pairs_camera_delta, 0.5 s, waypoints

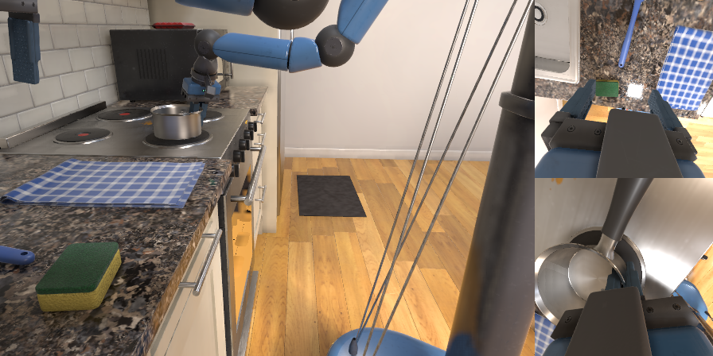R -207 -166 1088, -25 80 55, 84 -11 54, 11. L -308 -114 423, -17 91 38, 8 -37 93, 94. Camera 1204, 0 -93 -37

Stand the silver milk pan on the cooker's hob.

R: position x=+0 y=+5 z=+0 rotation rx=+0.0 ry=+0.0 rz=+0.1 grip=+28 | L: position x=+0 y=+0 z=-1
